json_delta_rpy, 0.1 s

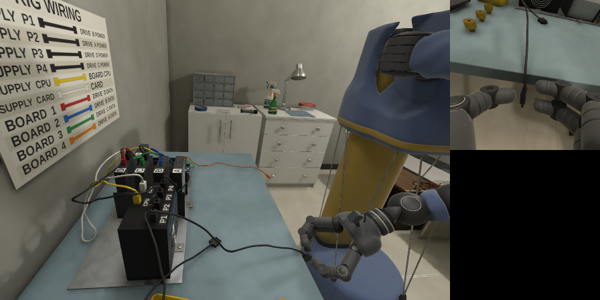R 438 -630 785, 1 -81 -58, -99 -8 10, 26, tips 0 -25 159, 15 24 160, -15 23 160. Base. Camera 787 -902 1231, -91 9 -41, 7 100 7

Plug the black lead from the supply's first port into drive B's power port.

{"arm": {"position": {"x": -0.4, "y": -2.7, "z": -2.0}}}
